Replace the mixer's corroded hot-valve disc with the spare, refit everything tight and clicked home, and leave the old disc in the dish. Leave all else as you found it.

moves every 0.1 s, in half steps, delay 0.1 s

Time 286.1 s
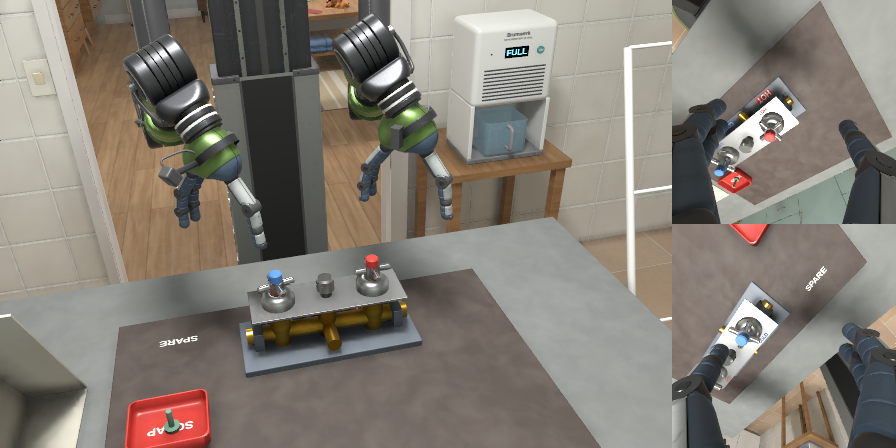C530 R455614448500600500416500554118t500431645i512567647m488567647e419602529 L525614464499600500584500446119t500568646i512433647m488433647e517601548

hold
hold
hold
hold
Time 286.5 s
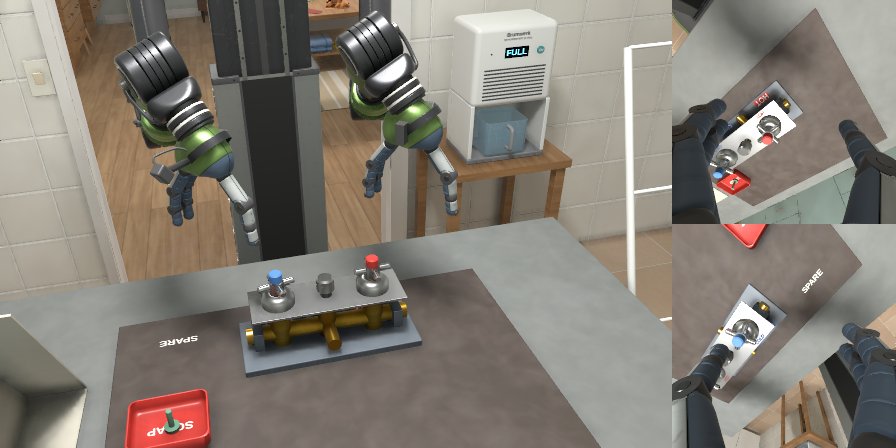C530 R453613448500600500416500554118t500431645i512567647m488567647e419602529 L526613465500600500584500446119t500568646i512433647m488433647e517601549

hold
hold
hold
hold
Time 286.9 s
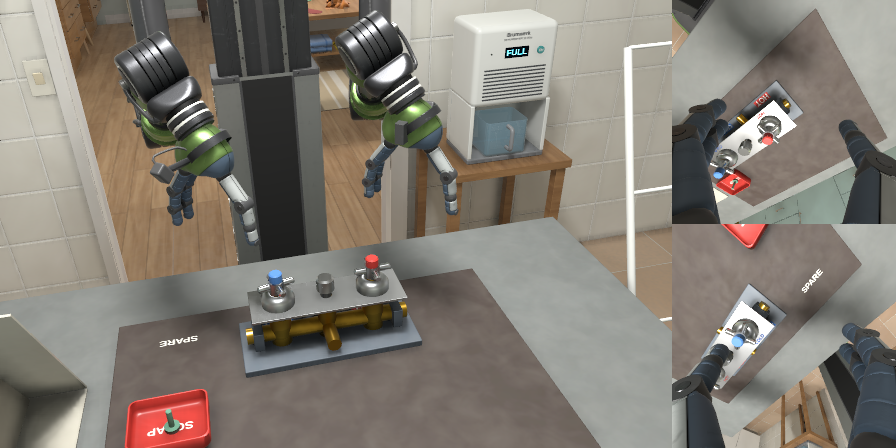C530 R453613448500600500416500554118t500431645i512567647m488567647e419602529 L526613465500600500584500446119t500568646i512433647m488433647e517601549

hold
hold
hold
hold
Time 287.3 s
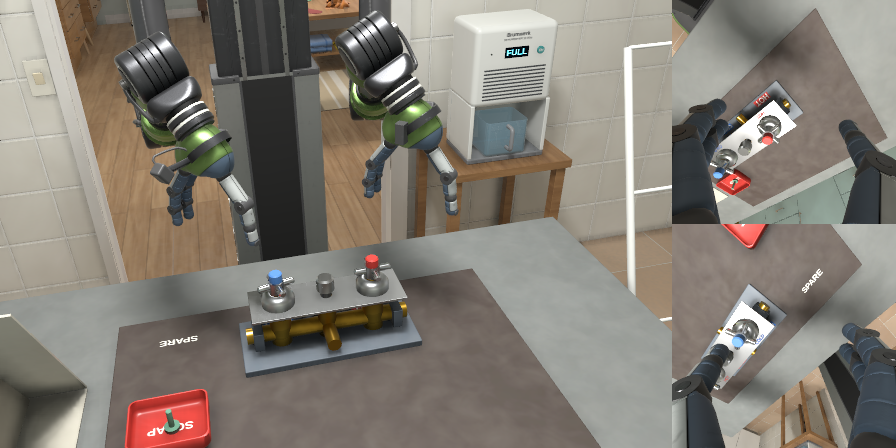C530 R453613448500600500416500554118t500431645i512567647m488567647e419602529 L526613465500600500584500446119t500568646i512433647m488433647e517601549

done
